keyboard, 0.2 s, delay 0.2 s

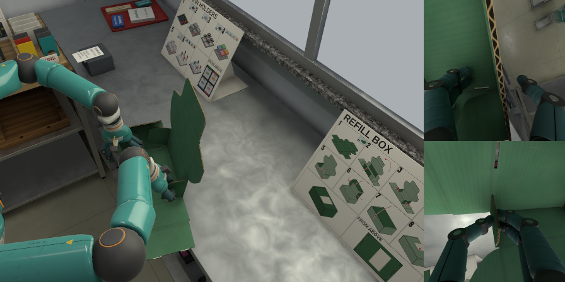R -125 890 662, 28 91 31, -42 -17 89, 0, tips 0 -7 143, 12 7 146, -12 6 146. L -293 932 828, 8 100 1, -99 8 -7, 82, tips 0 49 146, 12 -49 147, -12 -50 147. Base. Camera 948, 0 72 70, 100 0 0

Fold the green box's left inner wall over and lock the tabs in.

R> d1 f1 w1 q1 L> f1 s1 q1 x2 index 0 1 0
